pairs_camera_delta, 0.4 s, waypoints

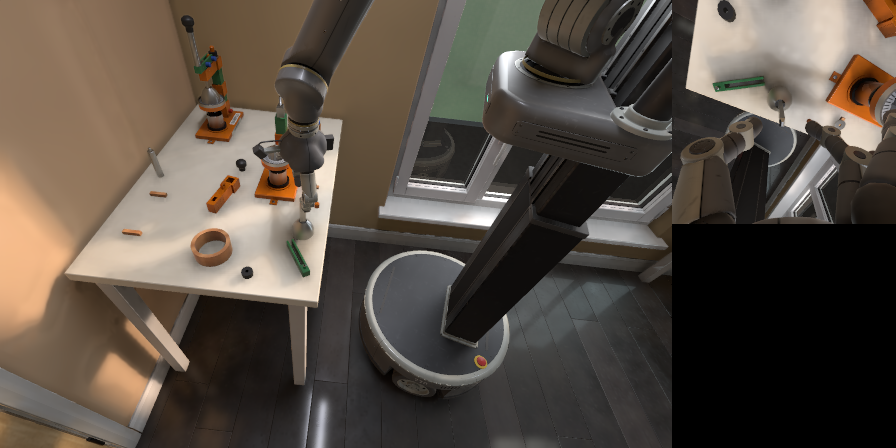R -81 -79 764, -9 62 78, -29 -77 57, 59, tips 0 -42 176, 30 124 157, 0 40 178, -30 124 157. Base. Camera 1426, 8 -67 -74

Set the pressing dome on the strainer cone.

position x=-2 y=+26 z=+28 rotation rx=+0.2 ry=+0.2 rz=+0.9 grip=-27 thumb thumb_x=+0 thumb_y=+15 thumb_z=-1 index index_x=+0 index_y=-1 index_z=+1 middle middle_x=+0 middle_y=-15 middle_z=-1 ring ring_x=+0 ring_y=-1 ring_z=+1 | base forward=+0 left=+0 turn_left=+0.0
